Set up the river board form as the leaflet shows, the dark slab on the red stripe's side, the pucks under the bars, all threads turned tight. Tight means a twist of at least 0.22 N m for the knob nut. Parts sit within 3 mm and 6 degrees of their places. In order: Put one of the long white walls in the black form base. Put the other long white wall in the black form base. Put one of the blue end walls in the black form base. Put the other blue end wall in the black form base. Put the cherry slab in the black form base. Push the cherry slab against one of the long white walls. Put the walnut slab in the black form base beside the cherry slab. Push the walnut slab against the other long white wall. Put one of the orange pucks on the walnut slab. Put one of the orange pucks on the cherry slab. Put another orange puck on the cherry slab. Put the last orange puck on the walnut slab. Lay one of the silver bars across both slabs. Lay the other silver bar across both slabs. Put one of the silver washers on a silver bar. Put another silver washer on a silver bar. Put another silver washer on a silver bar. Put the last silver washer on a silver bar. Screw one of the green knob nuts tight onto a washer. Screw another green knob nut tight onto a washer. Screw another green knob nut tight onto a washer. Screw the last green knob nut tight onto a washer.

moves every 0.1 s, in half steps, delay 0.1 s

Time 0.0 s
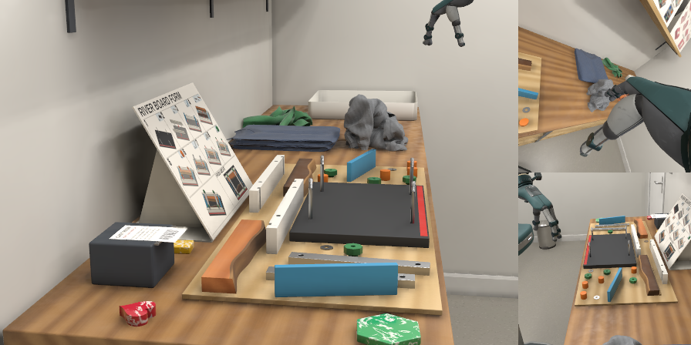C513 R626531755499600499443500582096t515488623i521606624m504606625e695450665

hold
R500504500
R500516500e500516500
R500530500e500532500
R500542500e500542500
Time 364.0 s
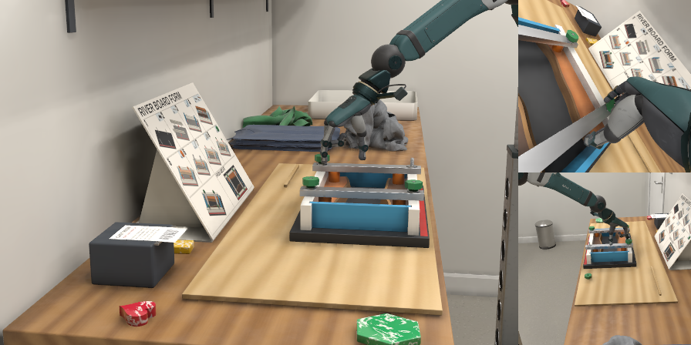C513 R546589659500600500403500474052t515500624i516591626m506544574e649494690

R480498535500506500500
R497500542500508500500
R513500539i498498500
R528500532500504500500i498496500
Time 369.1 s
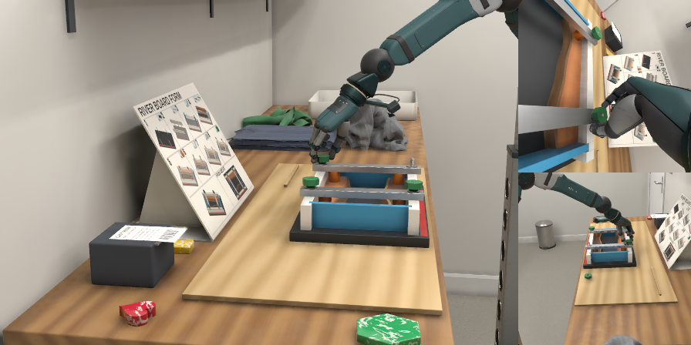C513 R536589660479594526422500437021t515522625i515572625m506544575e644499688

Rt500505500i500495500
Rt500505500i500495500
Rt500505499i500494499m500500499
Rt501516495i502483495m500500497
Rt502527490i504473490
Rt503530488i505470488m500500497
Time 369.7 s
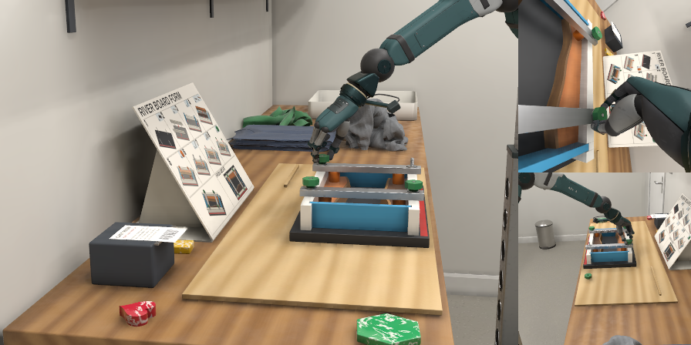C513 R536589660479594526422500437014t515527624i515567625m506544573e644499688

R499498502495506496500t503531488i505470488m500500497
R497500503487520489500m500500497
R494500504482530487500m500500497
R495500507479532488500m500500497
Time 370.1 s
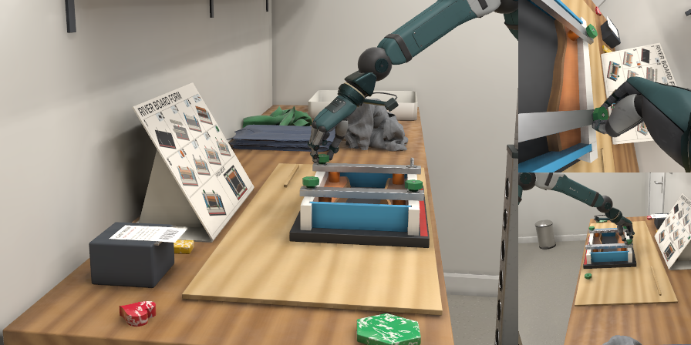C513 R536589660486597521416500445013t513527624i515567625m506544569e643499688

R495500507478534490500
R495500507478534490500t506531488m500500497
R496500509478532491500
R496500509479532494500t508531488m500500497
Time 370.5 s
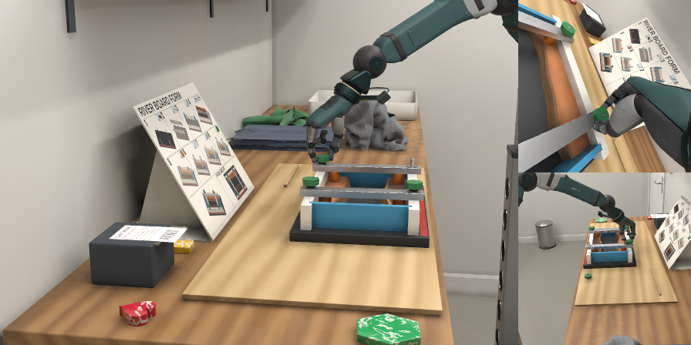C513 R536589660498600507406500467013t512527624i515567625m506544566e642501689

R499500508477534493500
R499502508476534495500
R498502510477534498500t509531488m500501499
R500502511477534498500
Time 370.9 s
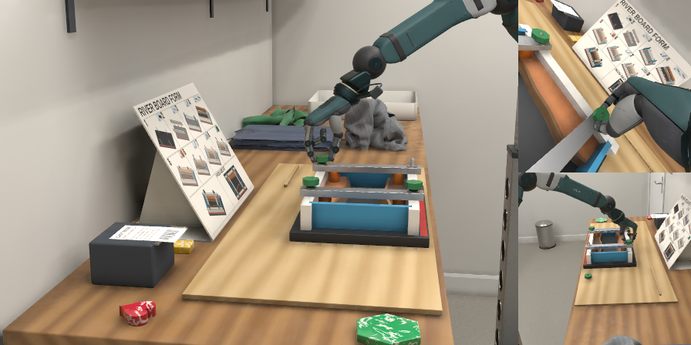C513 R536589660501600490400500490013t510527624i515567625m506544563e642500690

R501502509481526499500
hold
R500502506498504499500t511531488
hold
